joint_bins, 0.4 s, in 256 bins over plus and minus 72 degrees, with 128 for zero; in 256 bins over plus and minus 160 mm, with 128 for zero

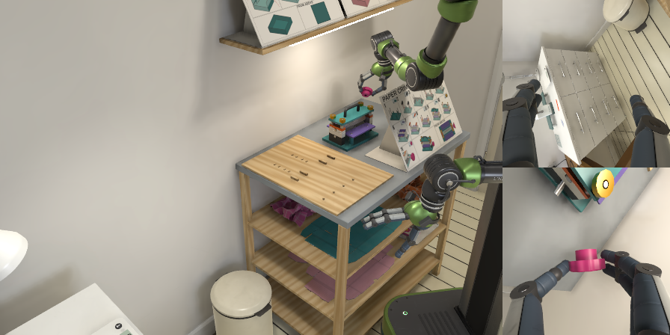R joints 85 18 82 -16 -94 -72, 155 -763 147, 41 -25 -88, 89 -13 45, 43, tips 0 -30 145, 12 29 146, -12 31 147. L joints -5 -26 121 0 -85 0, 416 190 139, 76 -7 -65, -64 6 -76, 126, tips 0 75 145, 12 -74 147, -12 -74 147. Torso joints 778. Base. Camera 833 1150 996, -7 -85 -52, -99 11 -6

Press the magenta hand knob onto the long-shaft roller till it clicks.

133 138 106 135 115 138 57 128 128 128 128 128 128 128 128 128 128 128 128 128 128 128 255 128 128 128 128 128 128 128 128 128 128 128 128 128
